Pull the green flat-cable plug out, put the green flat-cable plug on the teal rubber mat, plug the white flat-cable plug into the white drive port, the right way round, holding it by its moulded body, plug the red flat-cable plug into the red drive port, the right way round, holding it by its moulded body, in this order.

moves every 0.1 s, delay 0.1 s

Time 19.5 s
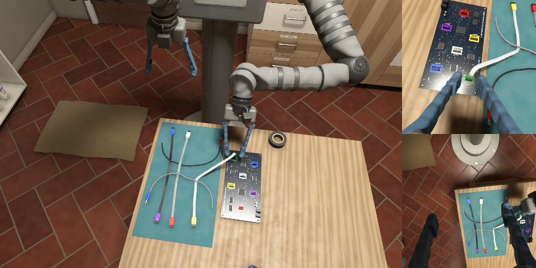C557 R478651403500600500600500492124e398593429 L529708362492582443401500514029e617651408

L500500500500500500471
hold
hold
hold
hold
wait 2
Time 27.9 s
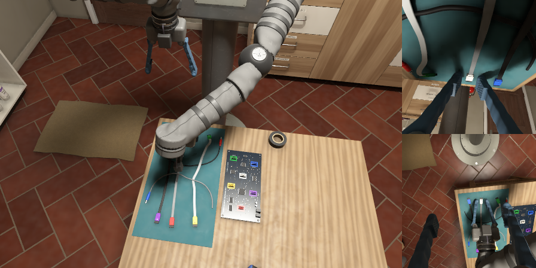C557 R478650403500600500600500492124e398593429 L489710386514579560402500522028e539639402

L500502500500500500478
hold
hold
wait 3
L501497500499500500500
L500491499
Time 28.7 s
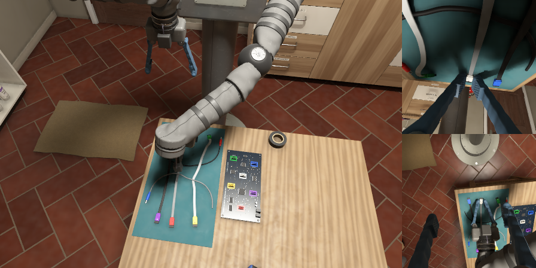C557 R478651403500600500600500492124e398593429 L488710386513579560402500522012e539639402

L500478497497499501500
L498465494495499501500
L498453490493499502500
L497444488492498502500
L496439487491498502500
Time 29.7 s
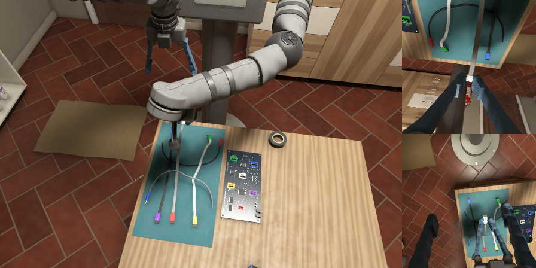C557 R478651403500600500600500492124e398593429 L487677379508589544402500518012e554619391

L497435486490498501500
L496435486490498501500
L496435486489498501500
L496436486489498502500
L496438486489498502500
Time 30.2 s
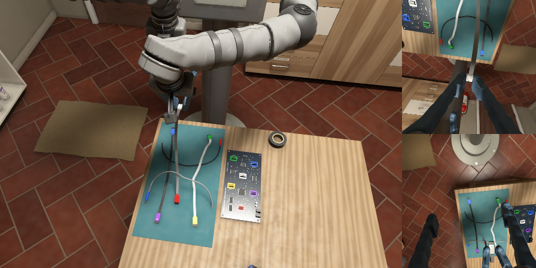C557 R478651403500600500600500492124e398593429 L485649373505595530401501515012e555597391

L496442487490499502500
L497453490492499502500
L498466493494499501500
L499480496
hold
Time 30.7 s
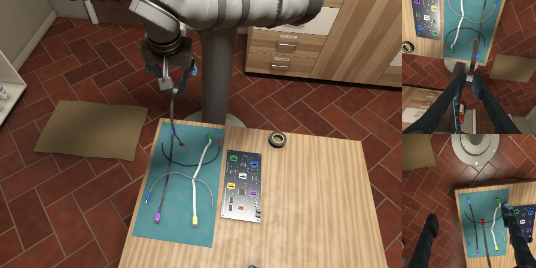C557 R478651403500600500600500492124e398593429 L484630369502598518401500513012e554585394

L499496499499500500500
L500499499
hold
hold
hold
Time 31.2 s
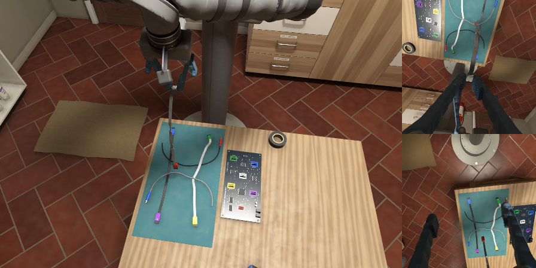C557 R478651403500600500600500492124e398593429 L484629368502598517401500513012e554585394

hold
hold
hold
hold
hold
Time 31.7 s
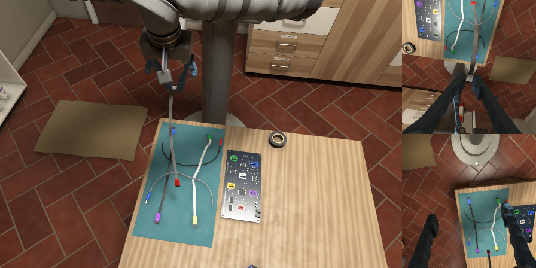C557 R478651403500600500600500492124e398593429 L484629368502598517401500513012e554585394

hold
hold
hold
hold
hold
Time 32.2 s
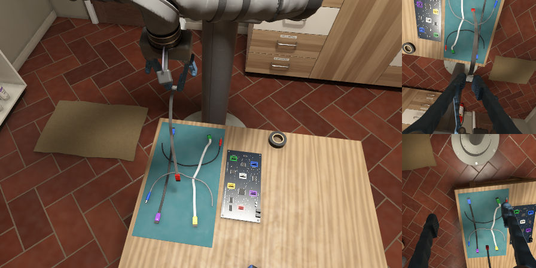C557 R478651403500600500600500492124e398593429 L484629368502598517401500513012e554585394

hold
hold
hold
hold
hold
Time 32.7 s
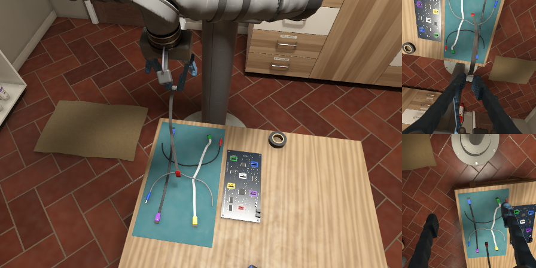C557 R478651403500600500600500492124e398593429 L484629368502598517401500513012e554585394

hold
hold
hold
hold
hold
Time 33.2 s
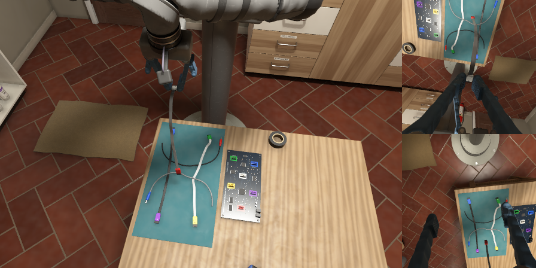C557 R478651403500600500600500492124e398593429 L484629368502598517401500513012e554585394

hold
hold
hold
hold
hold
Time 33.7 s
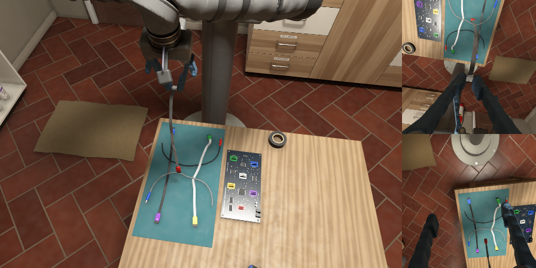C557 R478651403500600500600500492124e398593429 L484629368502598517401500513012e554585394

hold
hold
hold
hold
hold
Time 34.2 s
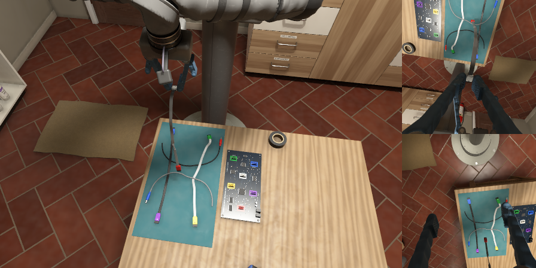C557 R478651403500600500600500492124e398593429 L484629368502598517401500513012e554585394

hold
hold
hold
hold
hold
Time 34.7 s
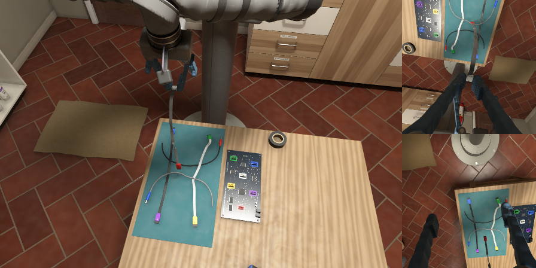C557 R478651403500600500600500492124e398593429 L484629368502598517401500513012e554585394

hold
hold
hold
hold
hold
